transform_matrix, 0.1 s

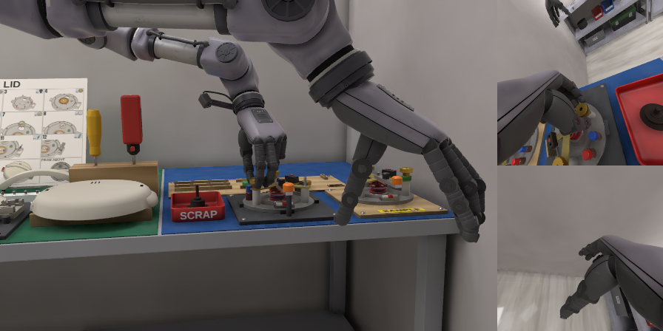R 622 -8 113, 0 0 -100, 100 0 0, 96, tips 15 -12 123, 26 105 124, 5 106 125, -16 106 122, -40 102 103. L 345 409 59, -2 1 -100, -70 71 2, 29, tips 15 -25 124, 22 -69 126, 5 -68 125, -11 -40 61, -27 -39 55. Base. Camera 627 -523 253, -30 94 -17, 95 30 -1
right matrix: 0.000 1.000 -0.001 0.622 1.000 0.000 0.001 -0.008 0.001 -0.001 -1.000 0.113; gripper: 0.096; thumb: 0.015 -0.012 0.123; index: 0.026 0.105 0.124; middle: 0.005 0.106 0.125; ring: -0.016 0.106 0.122; little: -0.040 0.102 0.103
left matrix: -0.710 -0.704 -0.017 0.345 -0.704 0.710 0.008 0.409 0.007 0.017 -1.000 0.059; gripper: 0.029; thumb: 0.015 -0.025 0.124; index: 0.022 -0.069 0.126; middle: 0.005 -0.068 0.125; ring: -0.011 -0.040 0.061; little: -0.027 -0.039 0.055
base: 0.000 0.000 0.000

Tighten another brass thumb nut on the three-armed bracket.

right matrix: 0.000 1.000 0.000 0.622 1.000 0.000 0.000 -0.008 0.000 0.000 -1.000 0.113
left matrix: -0.343 -0.939 -0.002 0.345 -0.939 0.343 0.003 0.407 -0.002 0.003 -1.000 0.060; gripper: 0.028; index: 0.022 -0.068 0.126; ring: -0.011 -0.040 0.066; little: -0.027 -0.038 0.059
